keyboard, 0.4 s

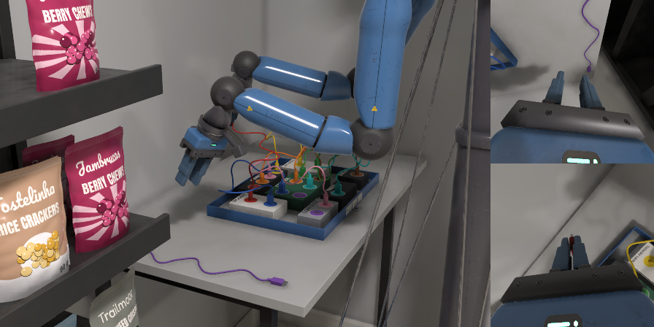R -58 485 1808, -26 83 49, 93 7 37, 11. L -135 499 1351, -42 90 8, -66 -24 -71, 32. Base. Camera 1468, 0 33 95, 100 1 0

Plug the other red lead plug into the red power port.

R> d10 r50 s87 k22 q6 l3 x11
